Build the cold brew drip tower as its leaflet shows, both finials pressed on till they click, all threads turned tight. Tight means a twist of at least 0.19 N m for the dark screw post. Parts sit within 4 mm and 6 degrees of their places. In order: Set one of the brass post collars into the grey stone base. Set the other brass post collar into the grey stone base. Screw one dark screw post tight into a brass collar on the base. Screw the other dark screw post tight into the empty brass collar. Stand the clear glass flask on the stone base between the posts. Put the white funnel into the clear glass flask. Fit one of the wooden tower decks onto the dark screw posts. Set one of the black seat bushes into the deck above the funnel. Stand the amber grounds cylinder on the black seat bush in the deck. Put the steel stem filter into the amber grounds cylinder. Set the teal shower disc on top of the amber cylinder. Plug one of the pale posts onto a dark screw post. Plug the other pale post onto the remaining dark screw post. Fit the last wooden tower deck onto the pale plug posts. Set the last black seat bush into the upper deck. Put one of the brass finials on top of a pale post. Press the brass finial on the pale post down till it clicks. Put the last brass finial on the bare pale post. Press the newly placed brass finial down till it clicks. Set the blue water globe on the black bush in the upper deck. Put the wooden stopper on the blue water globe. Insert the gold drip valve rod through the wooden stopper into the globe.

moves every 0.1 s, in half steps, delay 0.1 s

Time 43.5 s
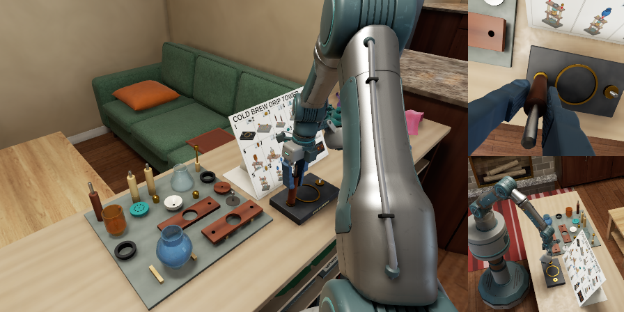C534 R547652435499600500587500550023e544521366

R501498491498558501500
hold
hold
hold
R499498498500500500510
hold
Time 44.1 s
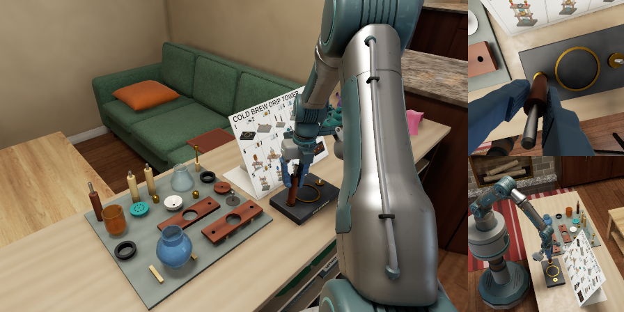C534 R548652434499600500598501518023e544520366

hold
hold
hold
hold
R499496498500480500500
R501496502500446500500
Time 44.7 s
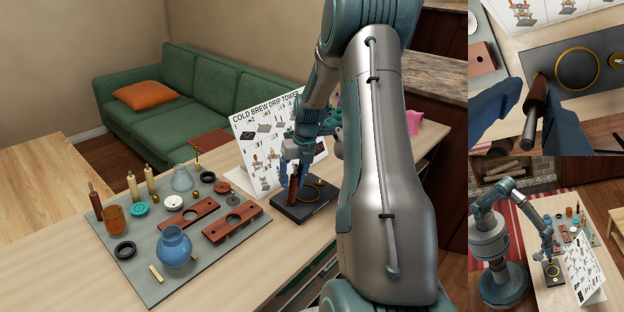C534 R548652434499600500598501518033e544520366

R498496507500414500500
R495498512500392500500
R490498509502382499500
R487498506503380501500
R484496503503380501500
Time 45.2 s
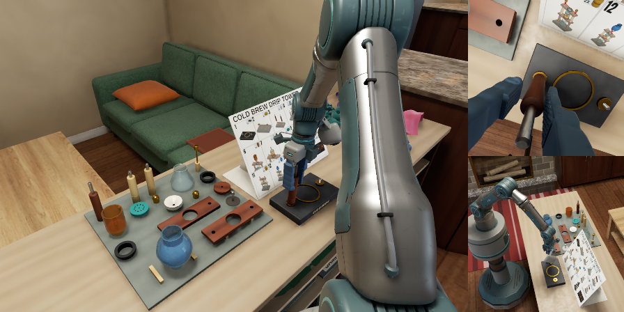C534 R547652437500600499560501580033e544522367

R484496501500378500500
R484496497500378500500
R485496492501380502500
R486498490503380501500
R488498487503380501500
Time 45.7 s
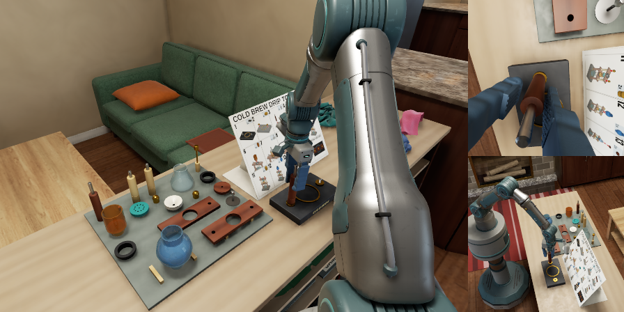C534 R543652437500600499458501591033e542522367

R489498485501378502500
R492496482500378500500
R496496480500380500500
R498496482500380500500
R503498482501380502500
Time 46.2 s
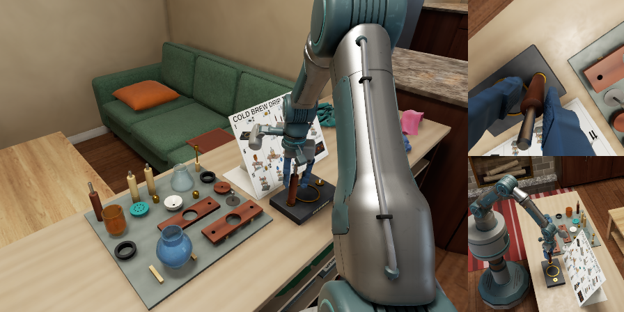C534 R541652434500600500400500507033e541520365

R507498483501378502500
R510496484500378500500
R512498486500380500500
R513498489500380500500
R515498493500380500500
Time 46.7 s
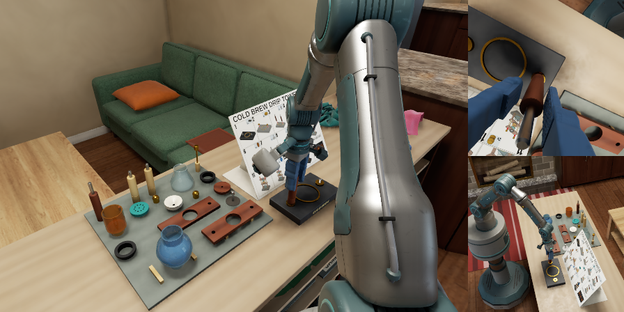C534 R543652430499600500446499416033e542518364

R516496497502378499500
R516496499502378499500
R514496504500378500500
R509498508500380500500
R506498511502386499500
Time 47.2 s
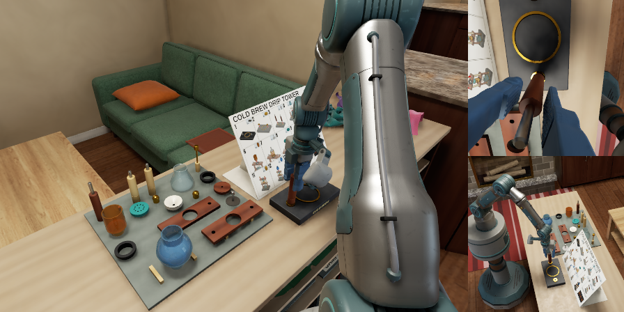C534 R547652430499600500549500413033e544518364

R503498510502396499500
R500496506502424499486
R499498503500464500500
R499496498
R499496498502500499500
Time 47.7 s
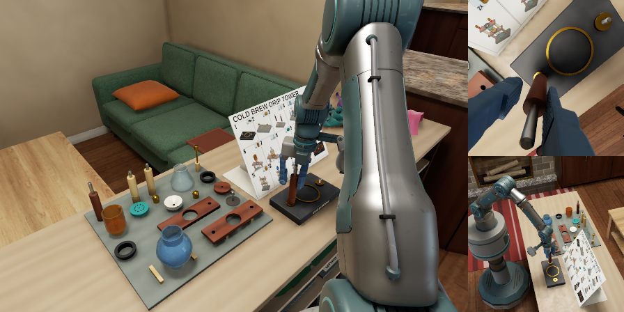C534 R548652433499600499595501470031e544520365

R499496498502500499500
hold
R499496496500520500494
R498496492500554500500
R494496489500586500500
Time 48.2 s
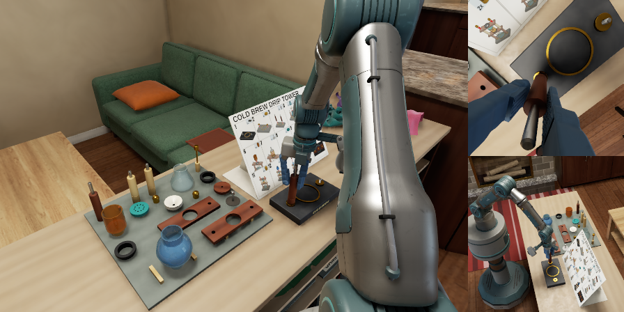C534 R547652433500600499594500466023e544520365

R493496490500608500500
R491496490500618500500
R489496491498620501500
R487498493498620501500
R488498495498622501500
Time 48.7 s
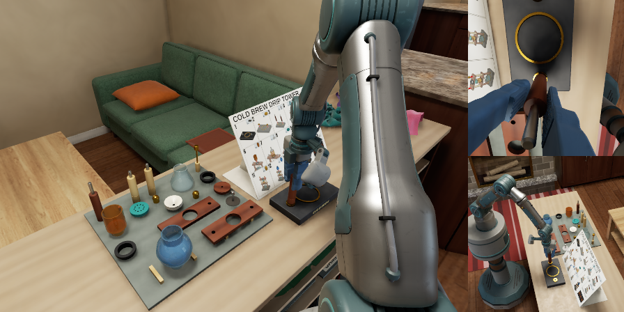C534 R545652431500600500530500405023e543518364

R489498499499622503500
R490498501499622503500
R490498503501622502500
R493498504501622502500
R494498506501620502500
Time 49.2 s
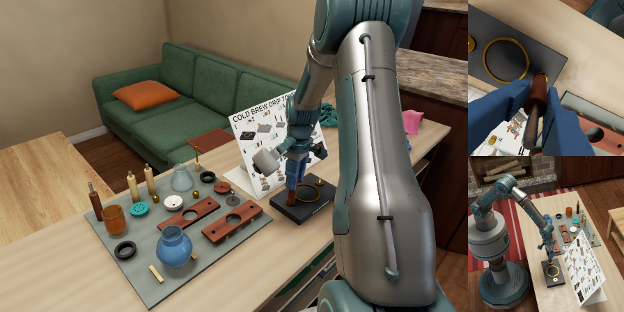C534 R542652432500600500430500428023e541519364

R496498508501620502500
R499498509501622502500
R502498508500622500500
R504498507500622500500
R506498506500622500500
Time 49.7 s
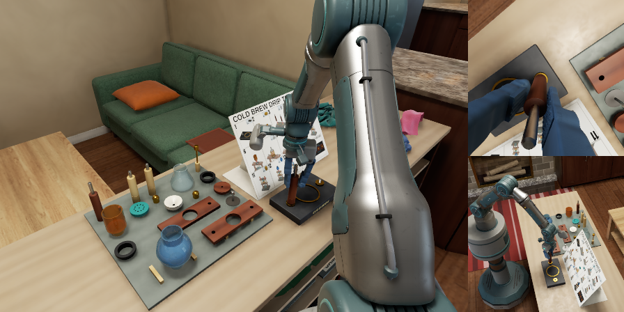C534 R542652434500600499401500516023e541521366

R508498504500622500500
R509498503500622500500
R511498501500620500500
R512498498500620500500
R511498494499622498500
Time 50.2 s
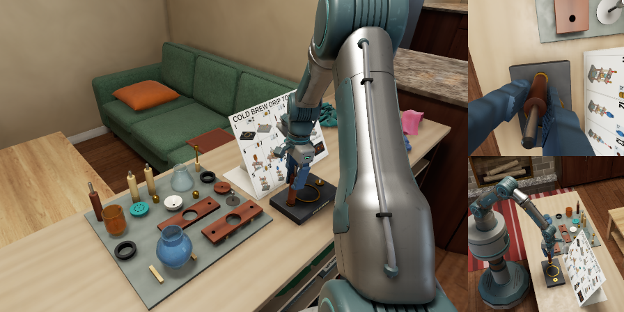C534 R544652437499600500478500597023e543522367

R510498493499622498500
R510498491497620499500
R509498489497620499500
R507498487497614499500
R505498488498604501500
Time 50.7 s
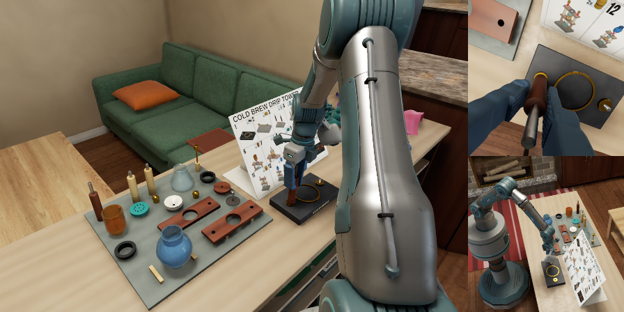C534 R547652436499600500575500566023e544521366

R503498489498576501500
R500498494498538501500
hold
hold
R499498496500500500510
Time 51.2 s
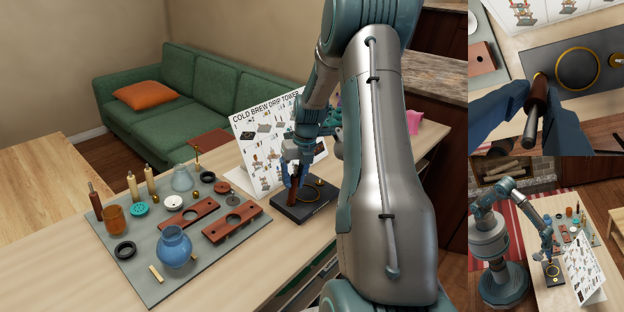C534 R548652434499600500598501518023e544520366

hold
hold
R499496496
R499496498500494500500
R499496503500464500500
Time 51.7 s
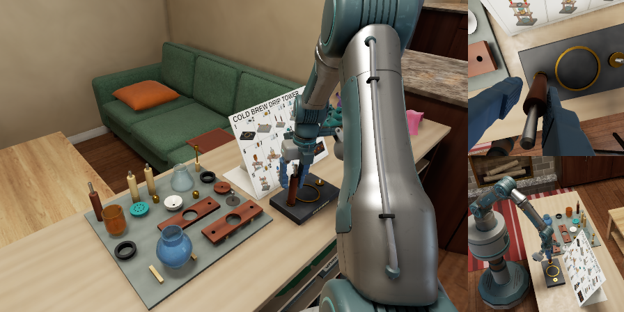C534 R548653434500600500598501518034e544520366

R498496507500430500500
R497496511500400500500
R495498510500386500500
R490498507503380501500
R485498505503380501500
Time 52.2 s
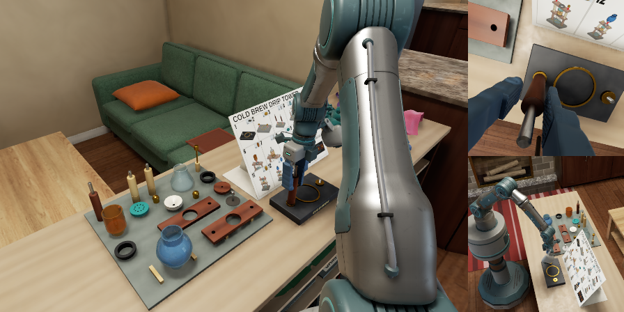C534 R547652436500600499568501573034e544522367

R484496503503378501500
R483496499500378500500
R484496495500380500500
R484498490503380501500
R488498487503380501500
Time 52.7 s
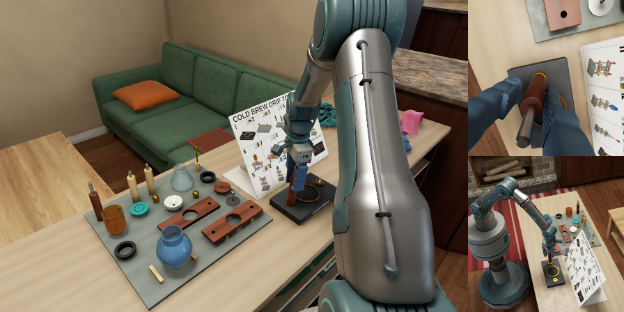C534 R543652437500600499468501595034e542522367

R489496485501378502500
R491496484500378500500
R493498483500380500500
R498498482501380502500
R502496480501380502500
